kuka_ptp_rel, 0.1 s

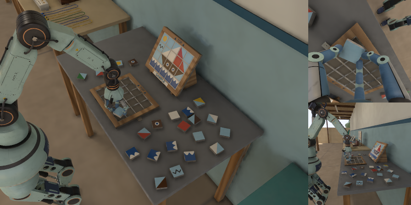R joints 2 22 113 -1 38 -122, 431 -19 68, -1 -2 -100, -52 85 -1, 37, tips 0 -53 146, 11 7 146, -12 6 146. Torso joints 270. Base. Camera 242 -889 1074, 28 61 -74, 91 -41 1

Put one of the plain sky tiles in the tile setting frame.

PTP_REL {A1 -3.25, A2 0.51, A3 -0.92, A4 -0.68, A5 0.40, A6 6.13}
GRIP(22.9)
